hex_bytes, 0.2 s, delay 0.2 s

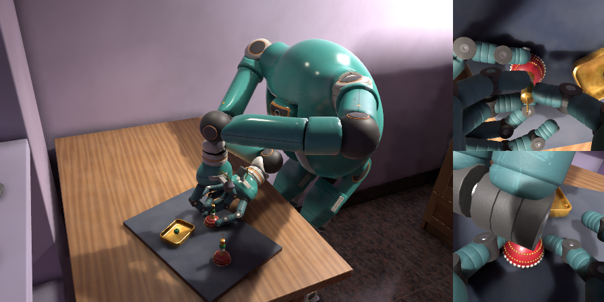R -12 626 770, -68 33 -66, -73 -22 64, 48, tips 0 -27 146, 12 57 147, -12 21 147. L -11 602 761, 0 100 0, -90 0 -44, 4, tips 0 12 128, 12 -7 129, -12 -11 131. Base. Camera 663, 2 49 87, 100 -4 0

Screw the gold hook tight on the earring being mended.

800800800800800800A6B80081A7F58008008008007DC8027FA80080A8037FE8F3FFF800800800800800800800800800800800800
